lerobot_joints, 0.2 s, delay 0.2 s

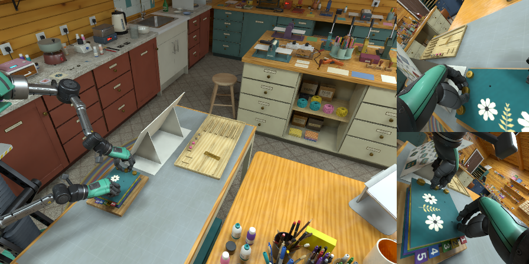R joints 28 14 -49 85 23 -31 5, 519 76 81, 32 28 -91, 66 62 42, 2, tips 15 39 124, 23 56 126, 6 56 126, -10 40 66, -21 39 60. L joints 58 50 -83 99 27 -72 90, 511 226 79, 1 1 -100, -88 -47 -1, 13, tips 15 -34 124, 24 -62 125, 6 -62 124, -10 -40 64, -21 -39 58. Torso joints 351. Base. Camera 988 -568 977, -12 78 -61, 99 17 1
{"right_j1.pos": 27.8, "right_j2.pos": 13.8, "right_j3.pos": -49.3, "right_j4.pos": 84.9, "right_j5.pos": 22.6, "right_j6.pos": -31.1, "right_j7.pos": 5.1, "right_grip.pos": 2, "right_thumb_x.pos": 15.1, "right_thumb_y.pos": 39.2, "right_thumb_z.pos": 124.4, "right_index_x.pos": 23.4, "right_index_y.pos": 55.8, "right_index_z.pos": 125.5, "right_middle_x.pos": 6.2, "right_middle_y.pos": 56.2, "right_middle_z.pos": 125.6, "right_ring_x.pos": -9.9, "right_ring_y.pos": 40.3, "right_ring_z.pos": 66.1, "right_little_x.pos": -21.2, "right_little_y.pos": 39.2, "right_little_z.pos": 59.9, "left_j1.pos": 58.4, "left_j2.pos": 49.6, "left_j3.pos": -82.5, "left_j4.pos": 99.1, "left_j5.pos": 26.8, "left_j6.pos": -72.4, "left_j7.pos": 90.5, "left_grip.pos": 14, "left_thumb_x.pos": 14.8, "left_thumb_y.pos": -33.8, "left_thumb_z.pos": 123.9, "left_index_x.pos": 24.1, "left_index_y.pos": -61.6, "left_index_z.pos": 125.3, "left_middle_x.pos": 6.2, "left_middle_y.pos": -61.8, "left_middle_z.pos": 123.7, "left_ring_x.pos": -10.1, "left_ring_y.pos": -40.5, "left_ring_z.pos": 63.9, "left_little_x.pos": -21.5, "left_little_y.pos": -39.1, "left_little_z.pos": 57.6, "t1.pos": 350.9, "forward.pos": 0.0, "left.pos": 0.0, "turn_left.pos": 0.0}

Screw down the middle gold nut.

{"right_j1.pos": 27.9, "right_j2.pos": 13.7, "right_j3.pos": -49.6, "right_j4.pos": 83.8, "right_j5.pos": 22.8, "right_j6.pos": -30.7, "right_j7.pos": 4.8, "right_grip.pos": 16, "right_thumb_x.pos": 14.1, "right_thumb_y.pos": 26.0, "right_thumb_z.pos": 126.4, "right_index_x.pos": 23.4, "right_index_y.pos": 55.1, "right_index_z.pos": 125.5, "right_middle_x.pos": 6.2, "right_middle_y.pos": 55.5, "right_middle_z.pos": 125.5, "right_ring_x.pos": -10.0, "right_ring_y.pos": 40.6, "right_ring_z.pos": 65.7, "right_little_x.pos": -21.3, "right_little_y.pos": 39.3, "right_little_z.pos": 59.5, "left_j1.pos": 59.3, "left_j2.pos": 55.7, "left_j3.pos": -84.1, "left_j4.pos": 100.3, "left_j5.pos": 30.7, "left_j6.pos": -54.4, "left_j7.pos": 70.2, "left_grip.pos": 0, "left_thumb_x.pos": 16.9, "left_thumb_y.pos": -55.1, "left_thumb_z.pos": 116.1, "left_index_x.pos": 22.2, "left_index_y.pos": -51.1, "left_index_z.pos": 122.1, "left_middle_x.pos": 5.4, "left_middle_y.pos": -54.8, "left_middle_z.pos": 122.0, "left_ring_x.pos": -10.0, "left_ring_y.pos": -40.1, "left_ring_z.pos": 60.0, "left_little_x.pos": -20.4, "left_little_y.pos": -40.1, "left_little_z.pos": 54.6, "t1.pos": 350.7, "forward.pos": 0.0, "left.pos": 0.0, "turn_left.pos": 0.0}
